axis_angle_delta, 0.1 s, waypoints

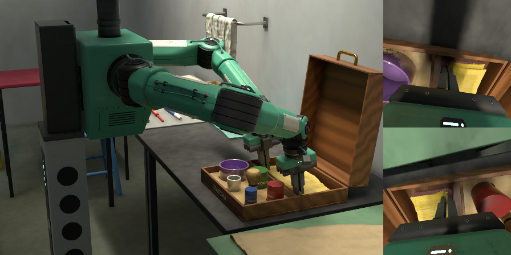R 514 -414 42, 15 4 -99, -99 1 -15, 6. L 513 -203 42, 15 -3 -99, 99 1 15, 4. Base. Camera -321 -1751 732, 33 89 -30, 94 -35 -1

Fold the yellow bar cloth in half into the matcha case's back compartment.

right position: 0.0 0.0 0.0; rotation: 0.53 -0.85 -0.07 0.5; gripper: 2.0
left position: 0.0 -0.1 0.1; rotation: 0.63 -0.77 -0.04 0.5; gripper: 2.0
base: 0.0 0.0 0.0
